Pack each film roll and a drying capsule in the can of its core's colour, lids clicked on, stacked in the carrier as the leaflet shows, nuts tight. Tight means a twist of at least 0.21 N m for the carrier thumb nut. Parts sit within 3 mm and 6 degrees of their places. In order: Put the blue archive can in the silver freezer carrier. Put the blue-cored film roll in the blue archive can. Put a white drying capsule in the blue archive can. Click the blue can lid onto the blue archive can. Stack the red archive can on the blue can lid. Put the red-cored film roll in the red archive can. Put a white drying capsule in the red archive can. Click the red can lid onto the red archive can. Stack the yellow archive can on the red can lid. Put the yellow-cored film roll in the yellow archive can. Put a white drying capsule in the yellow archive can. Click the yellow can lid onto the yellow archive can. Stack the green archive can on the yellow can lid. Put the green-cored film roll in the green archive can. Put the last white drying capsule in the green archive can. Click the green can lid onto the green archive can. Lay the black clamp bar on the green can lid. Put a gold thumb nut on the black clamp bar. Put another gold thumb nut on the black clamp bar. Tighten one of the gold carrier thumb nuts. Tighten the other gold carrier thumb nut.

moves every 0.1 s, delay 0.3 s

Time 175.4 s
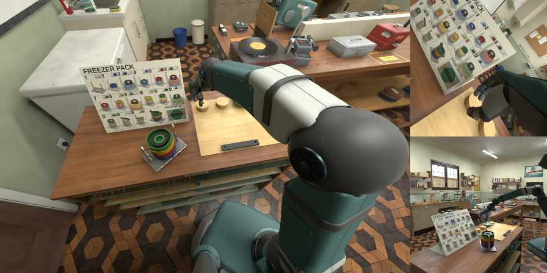C556 R494614375509599506451499587028t515525625i521568625m504568626e538538270 E530556

R550508524501506497500
R551507522502506497500
R551507520501506498500
R551507518501506498500
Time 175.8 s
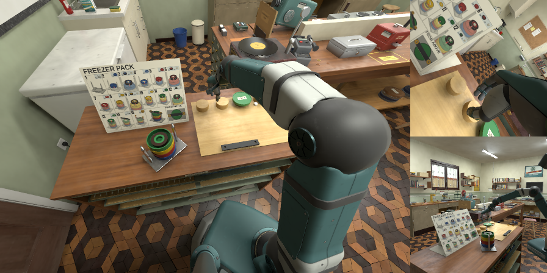C556 R514617387513599506460500591028t515525625i521568625m504568626e541541276 E530556

R552508516501506497500
R553507514501506497500
R553507512501506497500
R553508510501506497500
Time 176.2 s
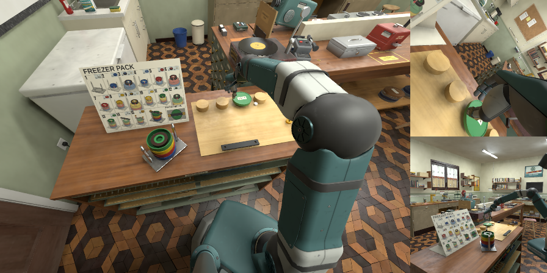C556 R536621396517598506468500595028t515525625i521568625m504568626e547544282 E530556

R552511508500505497500
R542514506500504498500
R527518503501503499500
R514514501
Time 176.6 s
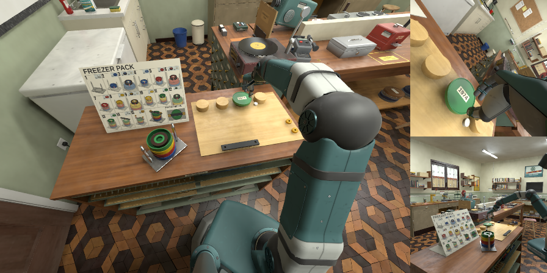C556 R559624402521598505477500597028t515525625i521568625m504568626e554547287 E530556

R506506500
hold
hold
hold
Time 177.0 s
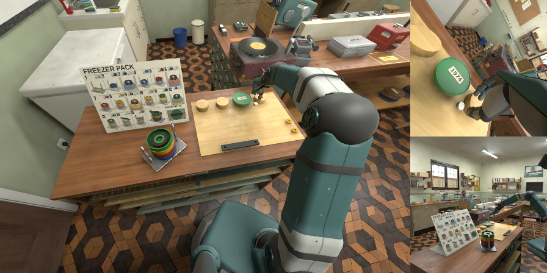C556 R571631403524597505482500598028t515525625i521568625m504568626e558550290 E530556

R500500500
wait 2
R500500503503502501500t500489500i500511500m500511500
R501499507506505503500t500477500i500523500m500522500
R501498511509507505500t500476500i500524500m500521500
R501498514512508507500m500516499
